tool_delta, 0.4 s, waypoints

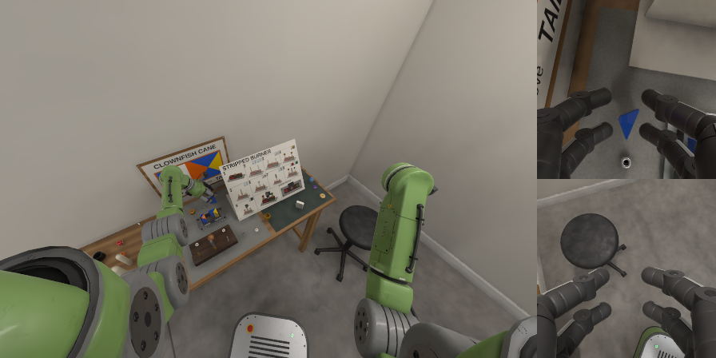R 435 528 301, 49 86 14, 28 -1 -96, 28, tips 18 -23 147, 18 22 146, -18 23 146, -18 -23 146. L -302 760 571, 38 87 30, 62 0 -78, 25, tips 18 21 147, 18 -21 147, -18 -21 146, -18 21 147. Base. Camera 829, 0 75 67, 100 0 0

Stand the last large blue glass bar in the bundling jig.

R500500500500500500501t500499500i500500500m500500500r500500500 L492501515500500500501t500500500i500500500m500500500r500500500 B500500500
